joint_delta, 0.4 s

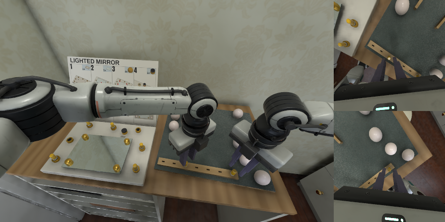R joints 71 76 -80 137 -100 88 130, 302 -283 893, 0 0 -100, -93 -37 0, 27. L joints 90 -10 -98 82 91 -82 -66, 363 -128 894, 0 0 -100, 38 -93 0, 27. Torso joints 373. Base. Head -11 44. Camera 151 -16 1345, 71 -14 -70, -19 -98 0

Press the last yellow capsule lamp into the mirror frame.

R462491477482453467492500 L470494478485475522495500 B500500500
